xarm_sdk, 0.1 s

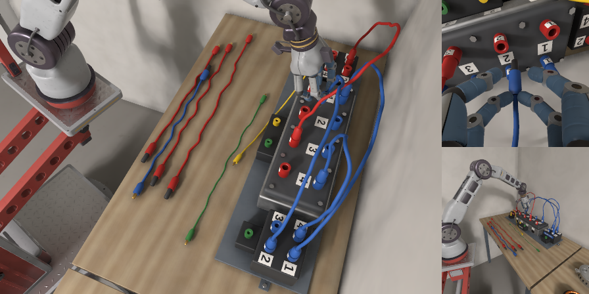R 620 -652 213, 21 -37 -90, 98 14 17, 32, tips 18 -24 147, 18 24 146, -18 10 145, -18 -11 145. Base. Camera 30 -827 852, 41 34 -85, 64 -77 1
arm.set_servo_cartesian([620.0, -651.8, 213.1, 169.1, 22.9, 93.6])
arm.set_gripper_position(217)
arm.move_thumb(18.4, -24.0, 146.8)
arm.move_index(18.4, 24.2, 146.4)
arm.move_middle(-18.4, 9.9, 145.2)
arm.move_ring(-18.4, -10.8, 145.3)
base.move(0.0, 0.0, 0.0)

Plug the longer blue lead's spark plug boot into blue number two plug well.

arm.set_servo_cartesian([624.9, -682.1, 218.3, 175.6, 28.3, 102.3])
arm.set_gripper_position(216)
arm.move_thumb(18.4, -24.1, 146.8)
arm.move_index(18.4, 24.3, 146.3)
arm.move_middle(-18.4, -9.5, 135.6)
arm.move_ring(-18.4, 6.5, 136.4)
base.move(-0.1, 0.0, 0.0)
